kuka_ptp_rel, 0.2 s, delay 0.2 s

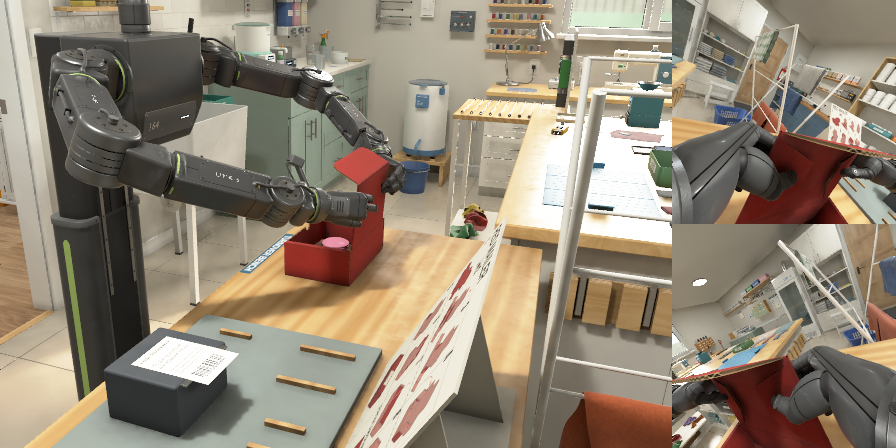R joints 74 47 -99 89 25 11 126, 594 -69 160, -4 94 -34, 100 6 5, 3, tips 13 32 103, 19 48 104, 4 47 103, -8 36 48, -18 34 44. L joints 73 45 -96 86 7 13 143, 597 60 159, -9 -93 -35, -99 11 -5, 3, tips 14 -32 103, 20 -49 104, 6 -47 103, -8 -36 47, -18 -35 43. Torso joints 760. Base. Camera 943 -1160 535, -32 88 -34, 94 35 2

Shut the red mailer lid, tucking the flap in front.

R: PTP_REL {A1 -10.49, A2 0.88, A3 11.23, A4 2.90, A5 -1.90, A6 -1.02, A7 -9.08}
R: GRIP(0.0)
L: PTP_REL {A1 -7.75, A2 0.97, A3 8.23, A4 2.64, A5 -1.56, A6 -0.19, A7 -7.96}
L: GRIP(0.0)
